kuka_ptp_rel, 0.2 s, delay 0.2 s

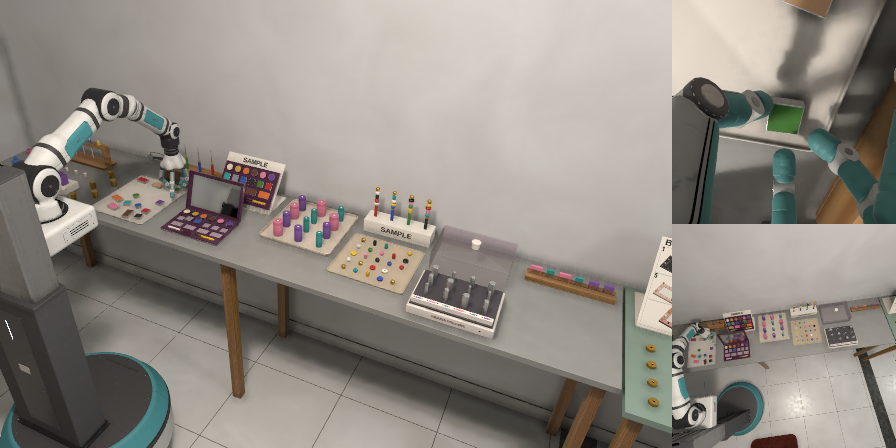R joints -4 62 67 0 51 45, 730 43 40, 0 0 -100, 75 -66 0, 37, tips 0 -26 146, 111 -36 131, 16 22 147, -16 22 146, -111 -36 131. Torso joints 722. Base. Camera -910 -1374 1219, 78 32 -55, 40 -92 4

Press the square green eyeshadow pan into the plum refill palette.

GRIP(37.5)
